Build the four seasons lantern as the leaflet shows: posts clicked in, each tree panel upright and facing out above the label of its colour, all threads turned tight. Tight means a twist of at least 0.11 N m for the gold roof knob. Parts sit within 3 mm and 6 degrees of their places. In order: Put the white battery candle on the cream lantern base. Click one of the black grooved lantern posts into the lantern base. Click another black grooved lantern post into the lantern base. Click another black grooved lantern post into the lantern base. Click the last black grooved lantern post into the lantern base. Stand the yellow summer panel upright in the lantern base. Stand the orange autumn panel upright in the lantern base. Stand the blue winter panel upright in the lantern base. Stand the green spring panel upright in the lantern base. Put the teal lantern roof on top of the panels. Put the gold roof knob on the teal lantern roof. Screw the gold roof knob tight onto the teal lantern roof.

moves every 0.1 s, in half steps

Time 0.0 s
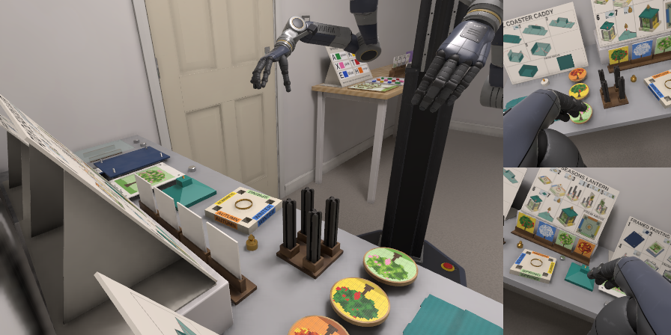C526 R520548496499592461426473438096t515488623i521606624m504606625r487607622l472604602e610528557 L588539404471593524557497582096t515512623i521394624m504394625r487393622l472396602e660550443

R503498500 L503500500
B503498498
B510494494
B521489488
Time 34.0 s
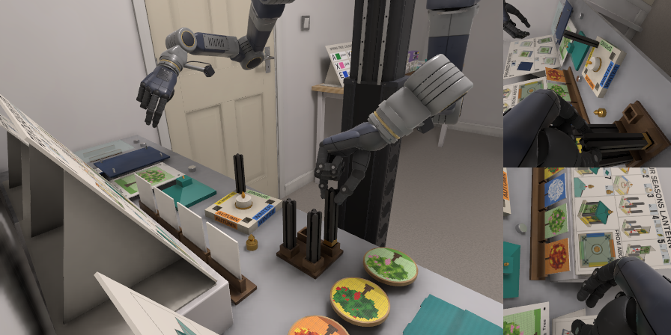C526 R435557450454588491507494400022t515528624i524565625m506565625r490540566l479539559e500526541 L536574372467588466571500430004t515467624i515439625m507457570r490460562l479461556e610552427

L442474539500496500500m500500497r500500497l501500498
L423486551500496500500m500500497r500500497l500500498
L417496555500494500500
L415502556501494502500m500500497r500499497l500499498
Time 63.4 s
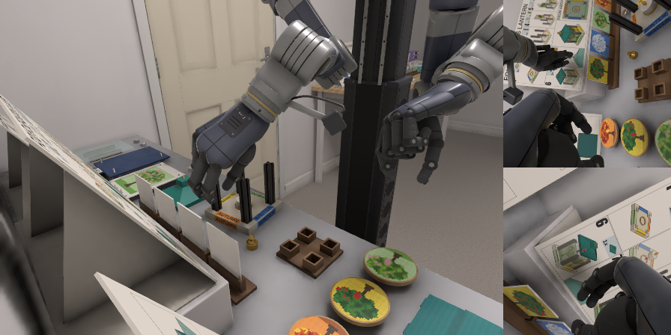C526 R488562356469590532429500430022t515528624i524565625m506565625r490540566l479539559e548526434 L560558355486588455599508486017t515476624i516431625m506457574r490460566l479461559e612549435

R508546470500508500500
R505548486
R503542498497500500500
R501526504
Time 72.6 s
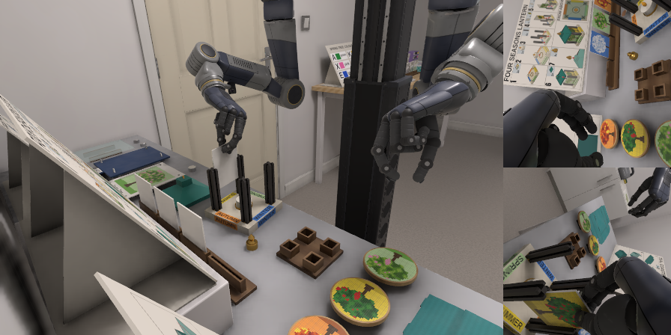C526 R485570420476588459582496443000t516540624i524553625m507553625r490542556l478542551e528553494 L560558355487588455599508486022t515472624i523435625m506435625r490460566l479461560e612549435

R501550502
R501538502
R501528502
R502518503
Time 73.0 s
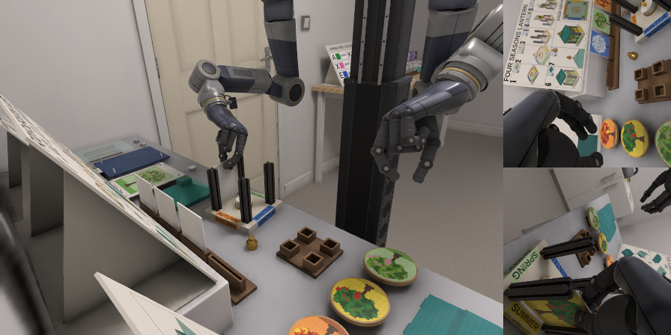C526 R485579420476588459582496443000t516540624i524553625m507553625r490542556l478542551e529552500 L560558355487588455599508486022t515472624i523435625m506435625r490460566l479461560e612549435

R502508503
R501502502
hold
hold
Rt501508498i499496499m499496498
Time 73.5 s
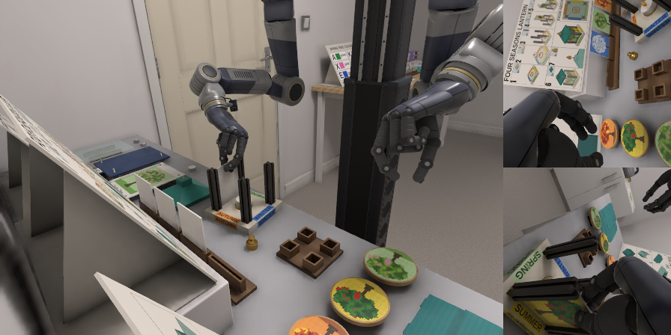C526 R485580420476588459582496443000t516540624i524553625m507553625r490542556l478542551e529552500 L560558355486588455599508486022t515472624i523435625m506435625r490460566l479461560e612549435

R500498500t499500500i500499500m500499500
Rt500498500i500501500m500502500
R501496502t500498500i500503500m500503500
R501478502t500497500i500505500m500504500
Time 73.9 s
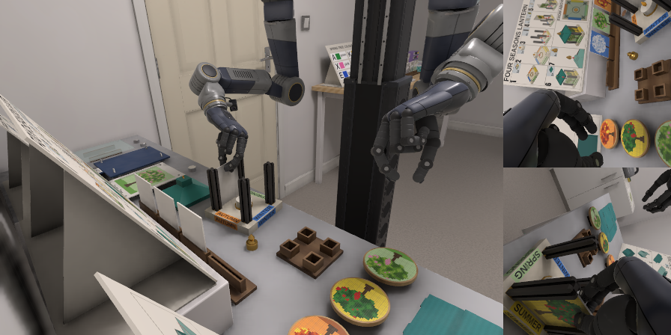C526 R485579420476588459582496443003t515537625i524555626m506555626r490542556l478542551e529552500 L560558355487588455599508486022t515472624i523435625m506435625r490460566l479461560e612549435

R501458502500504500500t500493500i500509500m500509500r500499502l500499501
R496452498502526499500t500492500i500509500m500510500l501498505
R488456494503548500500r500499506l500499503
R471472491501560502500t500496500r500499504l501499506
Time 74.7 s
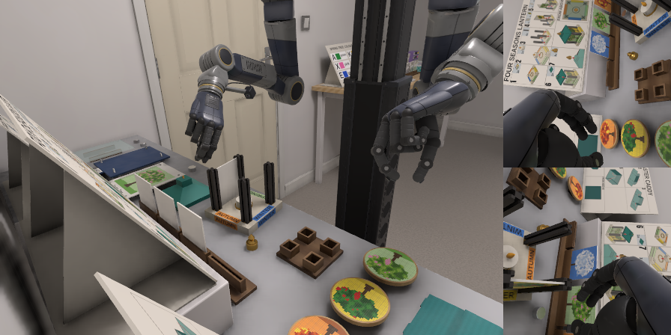C526 R469570416457589487524497403022t515528625i524565626m506566626r490540563l478540559e529552501 L560558355487588455599508486022t515472624i523435625m506435625r490460566l479461560e612549435

R436506480502562499500r500500502l501500501
R436504480501564502500r500500502
R436504482501564502500r500500502
R436506482502562499500
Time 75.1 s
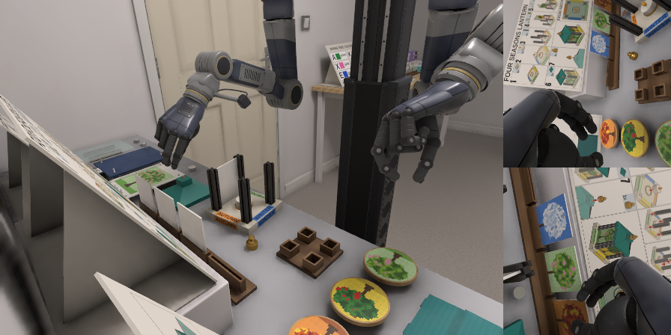C526 R454571412456590509476498403022t515528625i524565626m506566626r490540566l479539559e527553490 L560558355487588455599508486022t515472624i523435625m506435625r490460566l479461560e612549435

R434506481502562499500
R434506481502562499500e491492408
R438506483502558499500e492486407
R453504487500548500500
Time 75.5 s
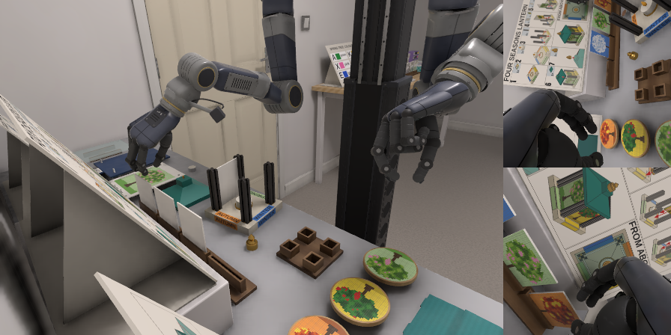C526 R441573409466590528436500423022t515528625i524565626m506566626r490540566l479539559e524552471 L560558355487588455599508486022t515472624i523435625m506435625r490460566l479461560e612549435

R467502492501534502500
R482502498501518502500
hold
R501500502500500500500
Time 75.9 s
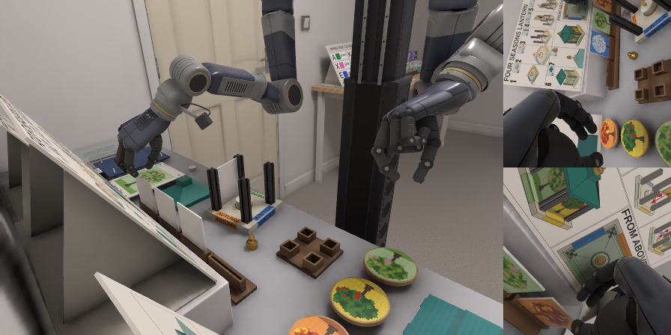C526 R437573408469590532427500431022t515528625i524565626m506566626r490540566l479539559e523550464 L560558355486588455599508486022t515472624i523435625m506435625r490460566l479461560e612549435

hold
R501500502
hold
R499506506t500504499i500497499m500498499
R497518507t500508498i500495499m500496499r500500498l500500499
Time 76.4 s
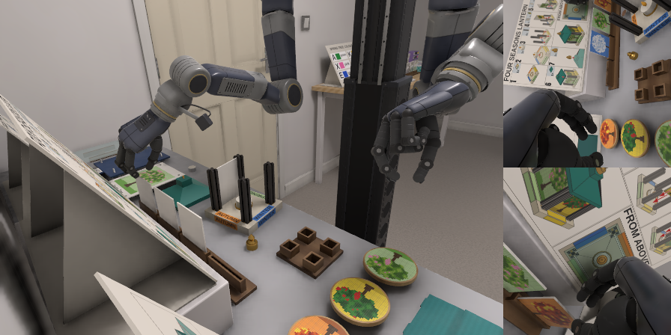C526 R437574409469590532428500431019t515530624i524564625m506565625r490540566l479539559e523550464 L560558355486588455599508486022t515472624i523435625m506435625r490460566l479461560e612549435

R494528509t500503499i500498499m500498499r500501500l500499500
R494532509t500505499i500497499m500497499r500500499l500500499
R496530508t500497501i500502500m500500501r500500501l500500501
R497526507i500502501
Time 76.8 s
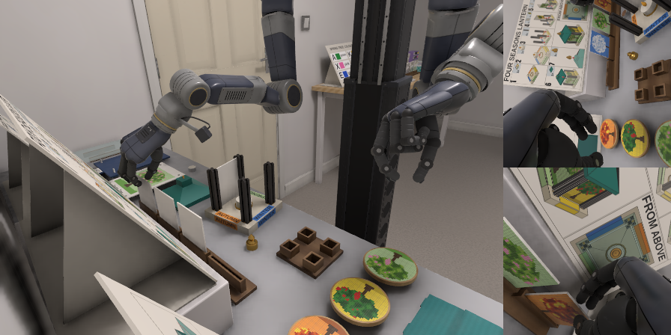C526 R436581410469590532428500431014t515533624i524562625m506562625r490540565l479539559e523551466 L560558355487588455599508486022t515472624i523435625m506435625r490460566l479461560e612549435

R498518504499500498500m500501501
hold
R501500502500500500500
hold
hold
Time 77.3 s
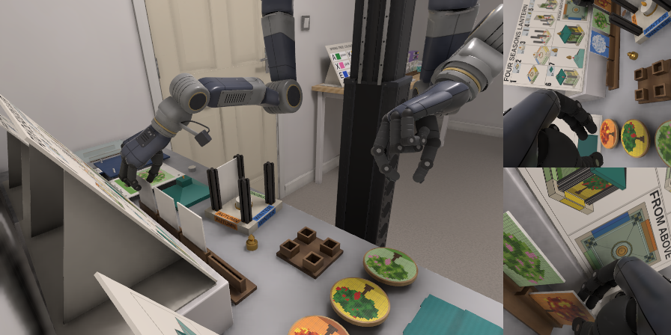C526 R436583410470590532428500431017t515531624i524563626m506563626r490540566l478539560e523551467 L560558355486588455599508486022t515472624i523435625m506435625r490460566l479461560e612549435

R501500502t500505500i500495500m500494500
hold
Ri500494500m500494500
Rt500504500i500494500m500494500
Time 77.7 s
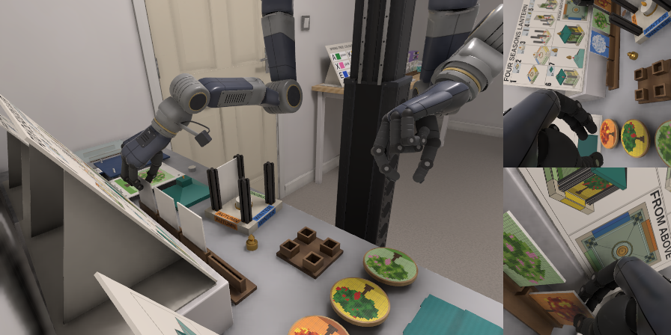C526 R436583410470590532428500431007t515536624i524558626m506557626r490540566l478539560e523551467 L560558355486588455599508486022t515472624i523435625m506435625r490460566l479461560e612549435

Rt500504500i500494500m500494500
Ri500494499m500494499
Rm500498499
Rt500505498m499497498l500500499
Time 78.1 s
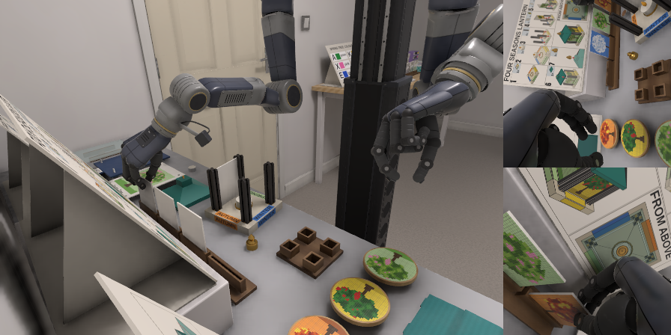C526 R436583410470590532428500431001t515537625i524553625m507553626r490540566l478539560e523551467 L560558355486588455599508486022t515472624i523435625m506435625r490460566l479461560e612549435

Rt501511496i499496498m499496497r500500497l501500497
R501496502t501515495i498494498m499493497
R501478502r500500497
R501456502500496500500i498494498r500500497l501500498
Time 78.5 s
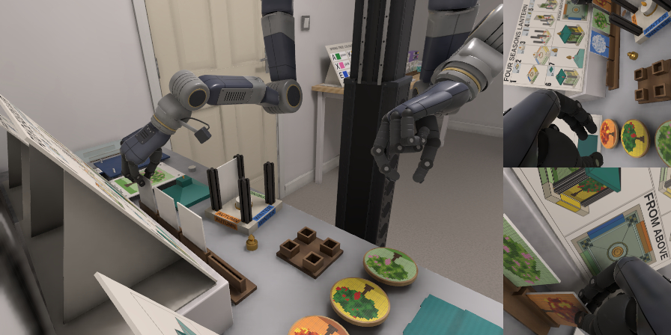C526 R436580410470590532428500431000t515539624i524553626m506552626r490540563l479539557e523551467 L560558355487588455599508486022t515472624i523435625m506435625r490460566l479461560e612549435

R507448503500478500500i498493497l501500498
R516450501500456500500r500500497l500500498
R528460502500442500500r500500497l500500498
R538468502500438500500
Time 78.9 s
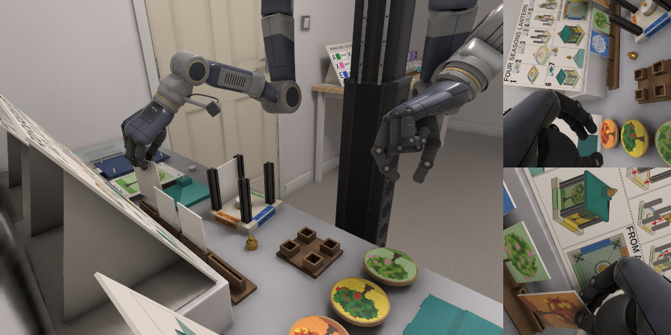C526 R440570410461590520456500410000t515539624i523552625m506552626r491540559l479539554e522552470 L560558355486588455599508486022t515472624i523435625m506435625r490460566l479461560e612549435

R543472501500436500500m500493496r500501497l500501498
R543474501500436500500
R544474500502436499500
R544474500502434499500m499494497r499501499l500501499
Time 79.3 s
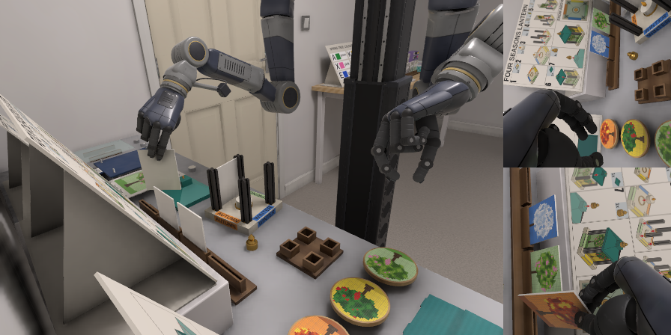C526 R449564409456590499504501400000t515539624i523552625m507552625r491541557l479540552e522552475 L560558355487588455599508486022t515472624i523435625m506435625r490460566l479461560e612549435

R542472500499434498500
R542472500500436497500e483492466
R540474498502436499500i499494498r500501499l500501499
R540474498502434499500
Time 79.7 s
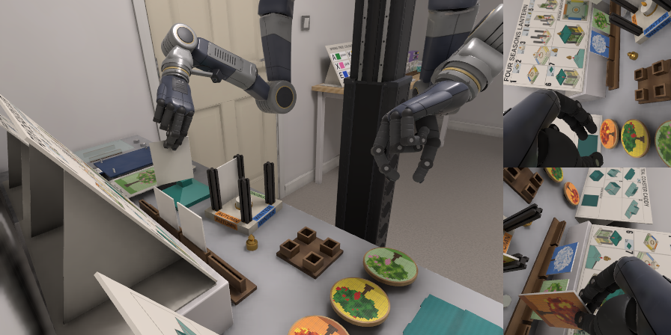C526 R458558407461590478551501414000t515539624i523553625m506552625r490542556l478542551e519551470 L560558355486588455599508486022t515472624i523435625m506435625r490460566l479461560e612549435

R540474501500434497500
R537474500500438497500
R532480499502450499500
R524484500502464499500
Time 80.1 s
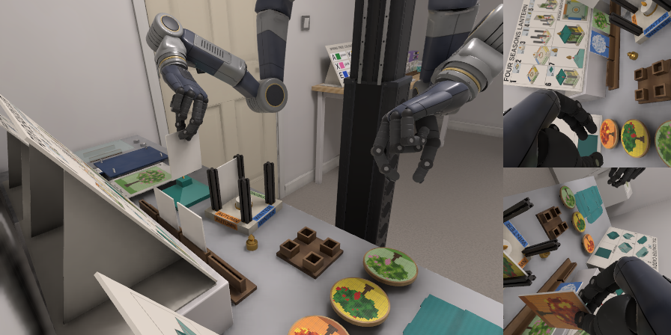C526 R466553406474590465582501442000t515539624i524553626m506552625r490542556l478542551e512548463 L560558355487588455599508486022t515472624i523435625m506435625r490460566l479461560e612549435

R519486499502470499500e465494503
R519486499502470499500e446498531
R518486502502468499500e436496544
R520484500499464498500e433490541
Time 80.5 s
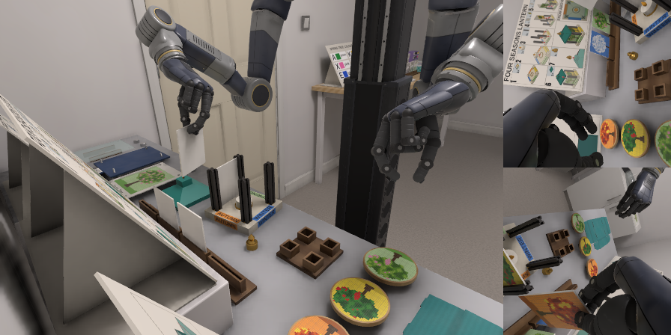C526 R470550406483590460593501464000t515539624i524553626m506552625r490542556l478542551e502547468 L560558355486588455599508486022t515472624i523435625m506435625r490460566l479461560e612549435

R523484498499462498500e434486535
R528484497500458500500e431478530
R535478497500448500500e418464527
R536476496500438500500e411448517
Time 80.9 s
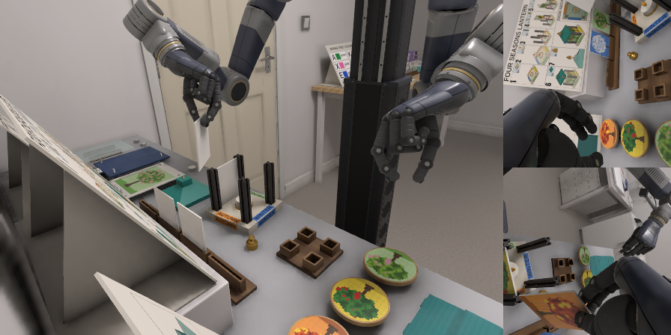C526 R477546404498590456600502499000t515539624i524553626m506552625r490542556l478542551e486542475 L560558355486588455599508486022t515472624i523435625m506435625r490460566l479461560e612550435

R535480497502434499500e415440505
R532488497502434499500e422434494
R526498496500436500500e432432487
R519508496499436498500e443430479
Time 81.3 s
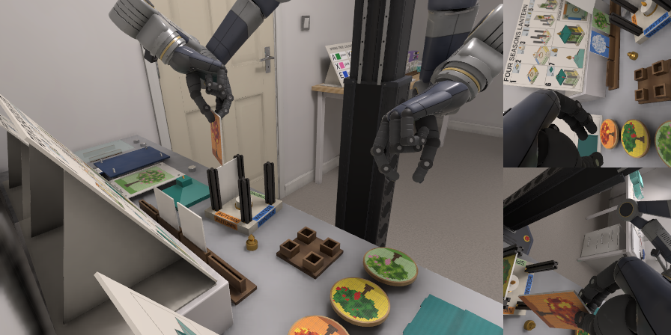C526 R484544404519590462588501547000t515539624i524553626m506552625r490542556l478542551e468528475 L560558355487588455599508486022t515472624i523435625m506435625r490460566l479461560e612549435

R515518497499438498500e453430472
R510522497500444500500e464436467
R503524498500456500500e477450468
R502518499500470500500e488466477
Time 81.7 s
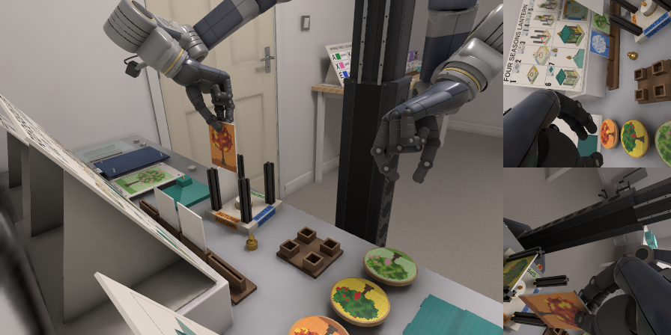C526 R486550403533590472564501577000t515539624i524553626m506552625r490542556l478542551e460515469 L560558355487588455599508486022t515472624i523435625m506435625r490460566l479461560e612549435

R501508502498484501500e495484489
hold
R501498502500500500500
hold
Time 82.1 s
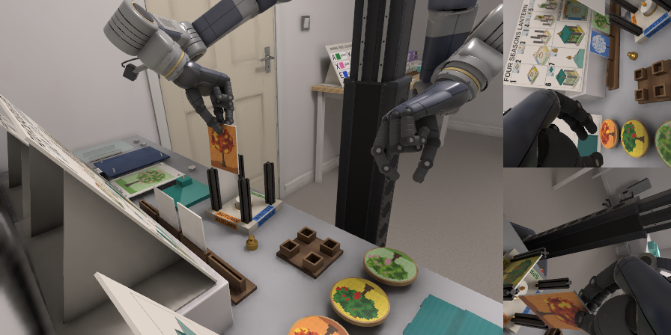C526 R486550403534590473560501580000t515539624i524553626m506552625r490542556l478542551e460513467 L560558356487588455599508486022t515472624i523435625m506435625r490460566l479461560e612550435

hold
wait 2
R504500502
hold
hold
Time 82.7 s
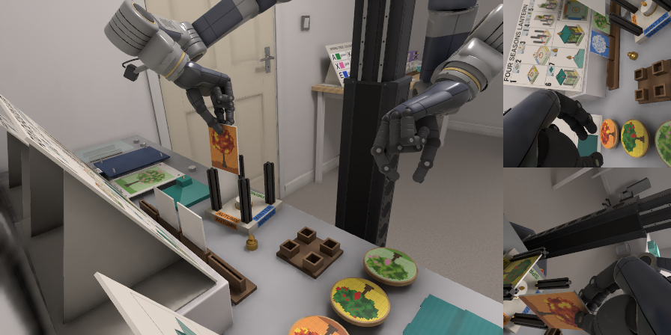C526 R486550403534590473560501580000t515539624i524553626m506552625r490542556l478542551e460513467 L560558355487588455599508486022t515472624i523435625m506435625r490460566l479461560e612550435

R501502502502498499500
R501504502504494499500e496484488
R503506500504492499500
R503506500504494499500e495482486
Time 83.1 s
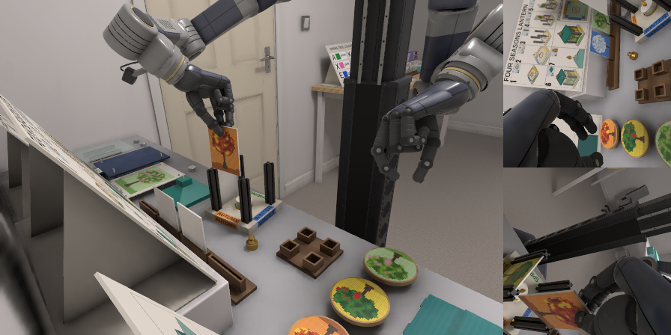C526 R486552403536590477557498582000t515539624i524553626m506552625r490542556l478542551e459511465 L560558355487588455599508486022t515472624i523435625m506435625r490460566l479461560e612549435

R501510502504496499500
R501512502e496488495
R502514503e496490501
R500514503e496492501
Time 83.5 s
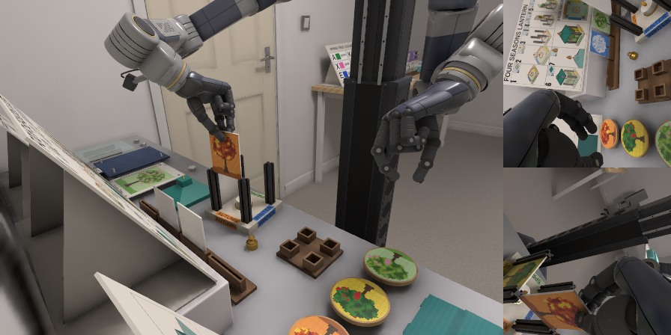C526 R486555403536591479556497583000t515539624i524553626m506552625r490542556l478542551e458508464 L560558355487588455599508486022t515472624i523435625m506435625r490460566l479461560e612549435

R501508502e498496501
hold
hold
hold
R501516502e499494498
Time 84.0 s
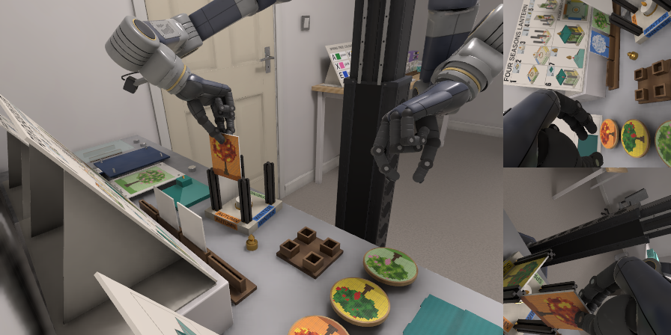C526 R486555403536591479556497583000t515539624i524553626m506552625r490542556l478542551e458508464 L560558355487588455599508486022t515472624i523435625m506435625r490460566l479461560e612549435

R501536502e498494497
R501552502e504504495
R501560502e511518495
R501562502e513522493
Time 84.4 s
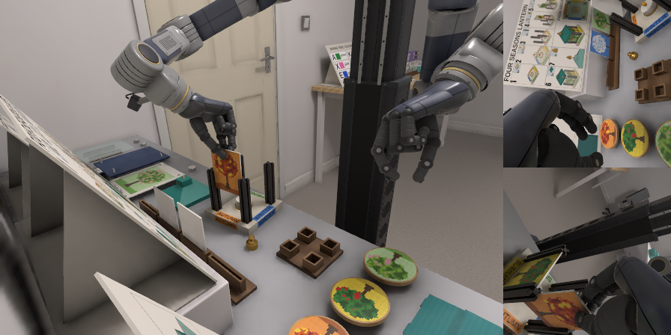C526 R486566403536591479556497583000t515539624i524553626m506552625r490542556l478542551e459509464 L560558355487588455599508486022t515472624i523435625m506435625r490460566l479461560e612549435

R501560502e514522492
R501548502e513516491
R502538503
R501528502
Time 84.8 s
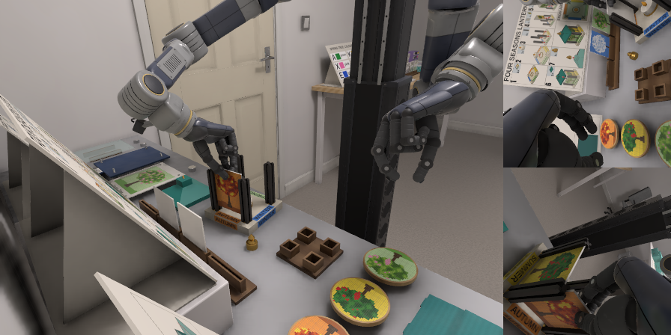C526 R486578403536591479556497583000t515539624i524553626m506552625r490542556l478542551e462513462 L560558355487588455599508486022t515472624i523435625m506435625r490460566l479461560e612549435

R501518502
R501508502
Rt501513495i498493497m500495498r500501500
hold
hold
